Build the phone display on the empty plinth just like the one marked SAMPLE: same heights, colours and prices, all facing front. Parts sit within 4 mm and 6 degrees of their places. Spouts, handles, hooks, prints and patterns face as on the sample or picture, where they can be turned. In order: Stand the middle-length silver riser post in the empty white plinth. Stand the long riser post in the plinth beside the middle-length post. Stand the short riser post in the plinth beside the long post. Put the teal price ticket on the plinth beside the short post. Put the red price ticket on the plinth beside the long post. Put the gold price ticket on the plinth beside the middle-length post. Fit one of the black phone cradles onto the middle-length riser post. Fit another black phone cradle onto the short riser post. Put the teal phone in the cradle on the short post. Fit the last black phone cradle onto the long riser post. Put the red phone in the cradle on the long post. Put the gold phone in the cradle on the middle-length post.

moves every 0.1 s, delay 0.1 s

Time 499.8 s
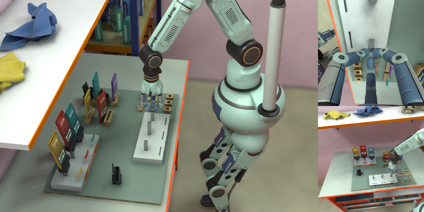C539 R491776594500600500420500560006t500489647i509505647m490506647e543649618

R500501499499500501500t500505500i496497500m505497500
R500502499t500505500i496498500m505497500
R500503500t500508496i490494494m511494494
R499504500t500505497i493496496m507496496
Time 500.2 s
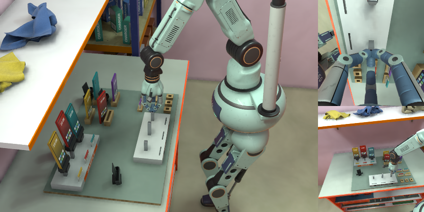C539 R491777594500600499420500560000t500493647i506504647m494504648e543649618

R499505500t500505497i493496496m507496496
R500506500
R501509500t500506498
R501513500
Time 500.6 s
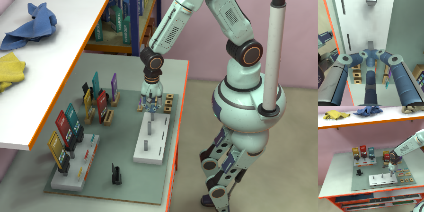C539 R490778593499600499420500560000t500492647i505503646m493503648e542649617

R501516501t500508497i491495496m510495495
R501518501t500508496
R502521501m510495494
R502522501
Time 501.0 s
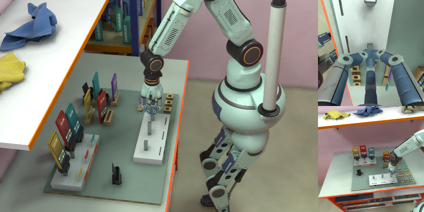C539 R490781593498600499420500560000t500492647i504503646m493503648e540651617

R502522501
R501519501
R501515501
R501509501t500510496i491494496m512495494
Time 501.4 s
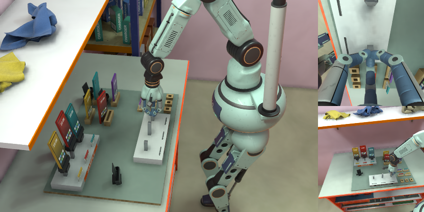C539 R490782593498600499420499560000t500492647i504503645m493503647e539652616

R501502501t500511495i490494495m513494493
R501494501t500512494i489493494m514493492
R501488501t500508496i491494496m511495494
R500489500t500509495i489493494m512494493
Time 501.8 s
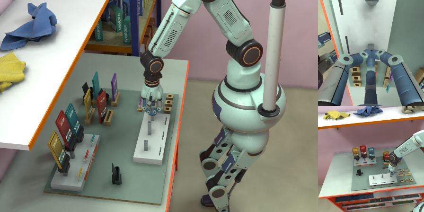C539 R491780594499600499420500560000t500493647i505504647m493503648e541650617

R500495500t500510495i488492493m513493492
Rt500511494i487492491m514492491
Rt500512494i486491491m515492491
Rm516492490
R500501502498497500500t500507495i491494493m510495493
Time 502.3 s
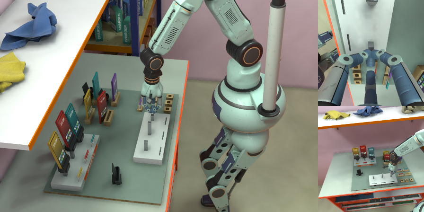C539 R491778594499600499420500560000t500493647i505503647m493503648e542650617

R499501505495494500500t500497498i502500498m500501497
R498500510492491500500t500491499i509505499m493505499
R496499515490488500500t500491500i509505500m492505500
R495499521488488501500
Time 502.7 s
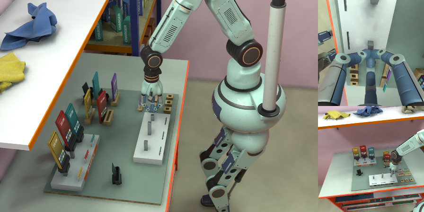C539 R490779596500600491414505551007t500487646i509505646m490505646e542649622

R493499526487489502500m497502501
R491498532487490504500
R490498538486492505500
R488499544485493507500
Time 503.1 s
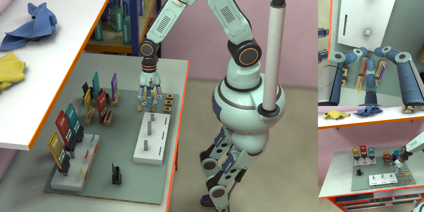C539 R487778608499596472407509535018t500483647i514508646m485508647e540649632

R487501547485494508500
R488503548486494508500
R489505547487494508500
R491509543488494507500
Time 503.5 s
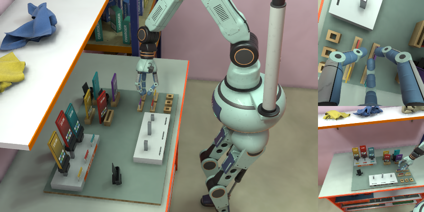C539 R480778631491586449403504524018t500483647i514508646m485508647e534654647

R493512538488493506500
R495512528491494505500
R497510518494495503500
R500506507
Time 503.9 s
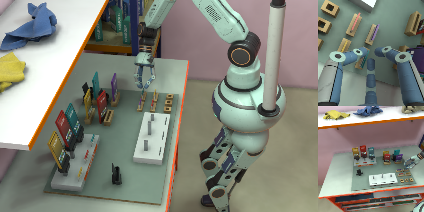C539 R478782643490577437401500516018t500483647i514508646m485508647e527663659

hold
R500500500
hold
R500501500
